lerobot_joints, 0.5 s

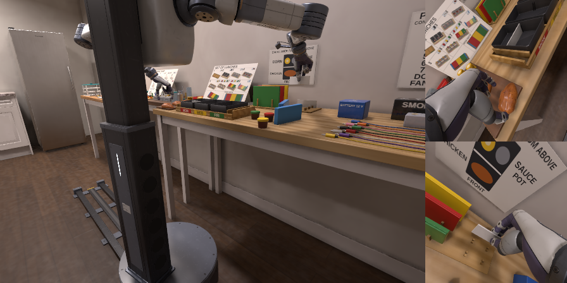R joints 72 50 -73 77 54 -60 41, 700 -355 1026, 2 0 -100, 99 -16 2, 0, tips 15 41 123, 23 52 126, 6 52 125, -10 41 56, -22 41 51. L joints 54 90 -82 111 101 -31 -34, 423 384 934, -1 1 -100, -73 68 1, 45, tips 15 -6 124, 15 -88 125, 6 -44 74, -10 -40 66, -21 -39 60. Torso joints 784. Base. Camera -541 -670 1069, 77 56 -30, 58 -82 -4
{"right_j1.pos": 72.3, "right_j2.pos": 50.1, "right_j3.pos": -73.1, "right_j4.pos": 77.5, "right_j5.pos": 54.3, "right_j6.pos": -59.9, "right_j7.pos": 41.3, "right_grip.pos": 0, "right_thumb_x.pos": 15.1, "right_thumb_y.pos": 40.9, "right_thumb_z.pos": 123.1, "right_index_x.pos": 23.4, "right_index_y.pos": 51.8, "right_index_z.pos": 125.5, "right_middle_x.pos": 6.4, "right_middle_y.pos": 52.0, "right_middle_z.pos": 124.9, "right_ring_x.pos": -10.2, "right_ring_y.pos": 41.2, "right_ring_z.pos": 56.4, "right_little_x.pos": -21.7, "right_little_y.pos": 41.4, "right_little_z.pos": 50.9, "left_j1.pos": 54.2, "left_j2.pos": 89.6, "left_j3.pos": -82.4, "left_j4.pos": 111.4, "left_j5.pos": 100.7, "left_j6.pos": -30.9, "left_j7.pos": -34.4, "left_grip.pos": 47, "left_thumb_x.pos": 14.5, "left_thumb_y.pos": -5.8, "left_thumb_z.pos": 124.4, "left_index_x.pos": 14.9, "left_index_y.pos": -87.6, "left_index_z.pos": 125.1, "left_middle_x.pos": 6.1, "left_middle_y.pos": -43.6, "left_middle_z.pos": 74.0, "left_ring_x.pos": -9.9, "left_ring_y.pos": -40.2, "left_ring_z.pos": 65.9, "left_little_x.pos": -21.3, "left_little_y.pos": -39.0, "left_little_z.pos": 59.6, "t1.pos": 784.5, "forward.pos": 0.0, "left.pos": 0.0, "turn_left.pos": 0.0}

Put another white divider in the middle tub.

{"right_j1.pos": 69.3, "right_j2.pos": 48.4, "right_j3.pos": -75.6, "right_j4.pos": 102.3, "right_j5.pos": 42.6, "right_j6.pos": -74.3, "right_j7.pos": 65.8, "right_grip.pos": 0, "right_thumb_x.pos": 22.7, "right_thumb_y.pos": 83.9, "right_thumb_z.pos": 93.5, "right_index_x.pos": 16.8, "right_index_y.pos": 26.0, "right_index_z.pos": 111.1, "right_middle_x.pos": 3.7, "right_middle_y.pos": 29.0, "right_middle_z.pos": 109.7, "right_ring_x.pos": -10.3, "right_ring_y.pos": 42.2, "right_ring_z.pos": 55.9, "right_little_x.pos": -21.1, "right_little_y.pos": 40.6, "right_little_z.pos": 51.3, "left_j1.pos": 54.2, "left_j2.pos": 89.6, "left_j3.pos": -82.4, "left_j4.pos": 111.4, "left_j5.pos": 100.7, "left_j6.pos": -30.9, "left_j7.pos": -34.4, "left_grip.pos": 47, "left_thumb_x.pos": 14.6, "left_thumb_y.pos": -5.5, "left_thumb_z.pos": 124.4, "left_index_x.pos": 14.9, "left_index_y.pos": -87.3, "left_index_z.pos": 125.3, "left_middle_x.pos": 6.1, "left_middle_y.pos": -43.6, "left_middle_z.pos": 74.2, "left_ring_x.pos": -9.9, "left_ring_y.pos": -40.2, "left_ring_z.pos": 66.0, "left_little_x.pos": -21.1, "left_little_y.pos": -39.0, "left_little_z.pos": 59.7, "t1.pos": 784.5, "forward.pos": 0.0, "left.pos": 0.1, "turn_left.pos": 0.0}
